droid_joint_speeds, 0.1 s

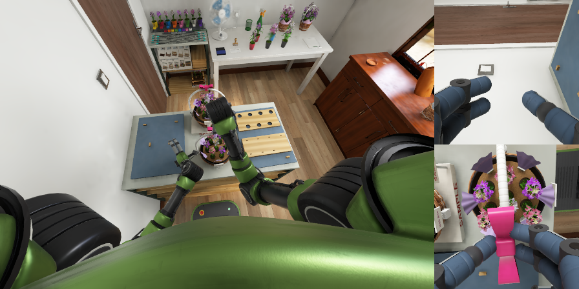R joints -26 11 123 -16 -96 -162, 495 -53 347, 0 0 -100, -100 -1 0, 11, tips 0 -17 144, 12 10 145, -12 13 145. L joints -35 -20 113 -45 -75 64, 481 186 255, 89 46 -4, -8 8 -99, 30, tips 0 24 146, 12 -23 147, -12 -23 147. Torso joints 818. Base. Camera 95 -7 963, 45 -6 -89, -13 -99 0

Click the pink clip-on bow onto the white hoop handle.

[0.00, -0.05, -0.04, 0.00, 0.09, 0.03, 1.00, 0.000, 0.000, 0.000, 0.000, 0.000, 0.000, 0.000, 0.000, 0.000, 0.00, 0.00, 0.00, 0.00, 0.00, 0.00, 0.77, 0.000, 0.000, 0.000, 0.000, 0.000, 0.000, 0.000, 0.000, 0.000, 0.000, 0.000, 0.000, 0.00]
